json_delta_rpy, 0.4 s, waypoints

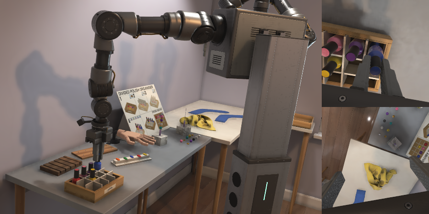R 516 -82 507, 0 0 -100, 26 97 0, 110. L 79 639 99, 0 0 -100, 64 -77 0, 17. Base. Camera -1186 908 628, 90 -37 -23, -35 -93 10

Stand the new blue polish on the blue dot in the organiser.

{"right": {"position": {"x": 0.0, "y": -0.2, "z": 0.1}}, "left": {"position": {"x": 0.6, "y": -0.1, "z": -24.5}, "rotation": {"roll": 0.1, "pitch": -0.1, "yaw": 0.0}, "grip": 0.00}}
